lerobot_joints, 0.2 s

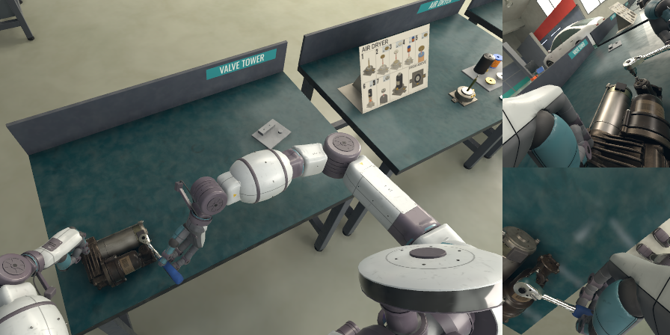R joints 122 10 -84 94 -78 64 -14, 626 344 128, -17 93 -32, -9 -34 -94, 13, tips 21 41 153, 34 71 154, 9 76 154. L joints 111 68 -70 69 125 -68 -64, 812 538 97, 12 -16 -98, -55 81 -20, 0, tips 30 -55 100, 25 -63 154, 8 -54 93. Torso joints 275. Base. Camera 209 401 1134, 45 -37 -81, -58 -81 5
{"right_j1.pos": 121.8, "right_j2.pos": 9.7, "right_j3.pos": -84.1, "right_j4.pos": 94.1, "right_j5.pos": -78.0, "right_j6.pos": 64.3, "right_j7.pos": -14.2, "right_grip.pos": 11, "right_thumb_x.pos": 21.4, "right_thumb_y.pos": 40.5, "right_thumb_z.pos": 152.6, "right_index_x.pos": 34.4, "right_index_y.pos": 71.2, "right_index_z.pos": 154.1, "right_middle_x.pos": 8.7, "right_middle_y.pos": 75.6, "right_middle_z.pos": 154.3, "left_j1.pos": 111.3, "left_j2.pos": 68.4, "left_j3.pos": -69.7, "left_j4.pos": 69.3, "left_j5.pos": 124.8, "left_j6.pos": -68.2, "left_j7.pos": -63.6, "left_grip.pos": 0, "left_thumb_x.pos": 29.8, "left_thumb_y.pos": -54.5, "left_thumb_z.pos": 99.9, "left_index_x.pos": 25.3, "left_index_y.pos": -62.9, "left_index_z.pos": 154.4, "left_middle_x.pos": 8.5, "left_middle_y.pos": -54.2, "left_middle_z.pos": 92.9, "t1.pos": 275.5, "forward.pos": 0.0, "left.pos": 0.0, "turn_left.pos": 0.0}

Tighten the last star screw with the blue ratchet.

{"right_j1.pos": 125.2, "right_j2.pos": 7.4, "right_j3.pos": -88.0, "right_j4.pos": 98.0, "right_j5.pos": -87.9, "right_j6.pos": 57.3, "right_j7.pos": 9.6, "right_grip.pos": 0, "right_thumb_x.pos": 34.9, "right_thumb_y.pos": 87.1, "right_thumb_z.pos": 129.1, "right_index_x.pos": 31.6, "right_index_y.pos": 58.4, "right_index_z.pos": 149.1, "right_middle_x.pos": 6.8, "right_middle_y.pos": 47.0, "right_middle_z.pos": 137.3, "left_j1.pos": 110.6, "left_j2.pos": 67.8, "left_j3.pos": -70.4, "left_j4.pos": 68.6, "left_j5.pos": 124.1, "left_j6.pos": -67.8, "left_j7.pos": -64.2, "left_grip.pos": 0, "left_thumb_x.pos": 29.7, "left_thumb_y.pos": -54.3, "left_thumb_z.pos": 99.8, "left_index_x.pos": 24.3, "left_index_y.pos": -68.9, "left_index_z.pos": 155.5, "left_middle_x.pos": 8.2, "left_middle_y.pos": -54.0, "left_middle_z.pos": 92.5, "t1.pos": 274.6, "forward.pos": 0.0, "left.pos": -0.2, "turn_left.pos": 0.0}
